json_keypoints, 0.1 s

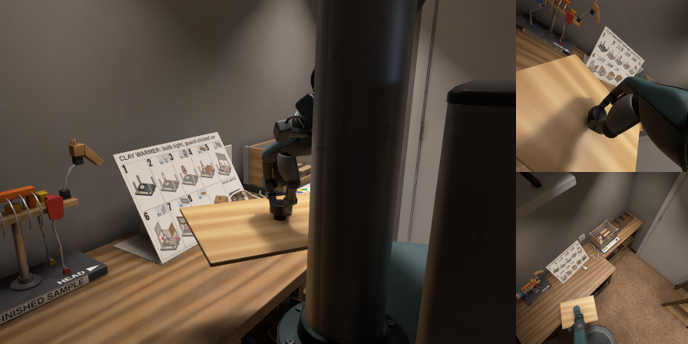R 247 394 249, 0 1 -100, 47 88 0, 16, tips 16 25 124, 15 68 125, 6 44 63. Base. Camera -278 103 471, 81 52 -27, 54 -84 0
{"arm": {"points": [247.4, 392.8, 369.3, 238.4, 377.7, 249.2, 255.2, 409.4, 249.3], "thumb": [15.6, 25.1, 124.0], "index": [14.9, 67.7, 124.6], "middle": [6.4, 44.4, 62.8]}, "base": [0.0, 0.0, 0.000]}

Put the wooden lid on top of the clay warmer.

{"arm": {"points": [279.5, 348.1, 370.1, 273.6, 339.3, 250.2, 285.5, 356.6, 250.1], "thumb": [18.6, 62.1, 109.0], "index": [21.2, 33.4, 109.5], "middle": [6.4, 45.4, 62.8]}, "base": [-0.1, 0.0, 0.000]}
